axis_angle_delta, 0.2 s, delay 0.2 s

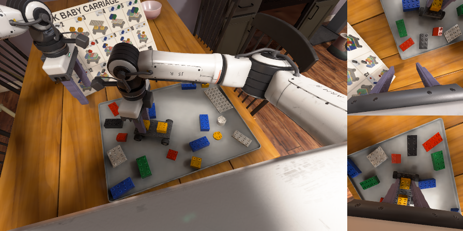R 430 16 814, 0 0 -100, 92 -40 0, 39. L 583 196 862, 0 0 -100, -100 9 0, 74. Base. Head -14 57. Camera 138 -17 1291, 53 -13 -84, -24 -97 0

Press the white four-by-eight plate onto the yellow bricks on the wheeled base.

right position: 0.0 0.0 0.4; gripper: 7.6
left position: 0.0 0.0 0.0
base: 0.0 0.0 0.0
